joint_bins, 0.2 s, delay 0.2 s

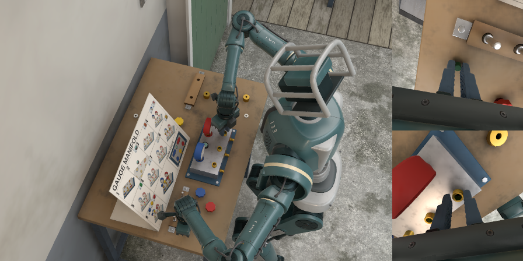R joints 101 27 -113 126 -93 69 -53, 314 -74 73, 0 1 -100, -49 -87 0, 20. L joints 95 79 -119 122 -103 69 -130, 338 346 19, 0 0 -100, 8 -100 0, 11. Torso joints 386. Base. Camera 80 984 1784, 17 -51 -85, -95 -30 -1

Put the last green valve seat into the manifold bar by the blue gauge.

141 132 138 129 147 135 121 47 131 119 134 139 131 136 147 1 128 128 128 128
